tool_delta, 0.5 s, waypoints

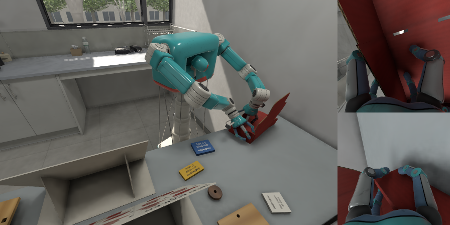R 441 589 623, 51 61 -60, 29 54 79, 30, tips 0 -22 123, 22 0 124, 0 22 123, -22 0 123. L 502 608 808, -6 97 23, 90 16 -40, 87, tips 0 51 122, 50 0 123, 0 -50 123, -43 0 122. Base. Camera 630, 0 57 82, 100 0 0

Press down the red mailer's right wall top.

R498500498507498500509t500495500i503500500m500505500r497500500 L503499513504503500501t500500501i500500500m500500500r493500501 B500500500
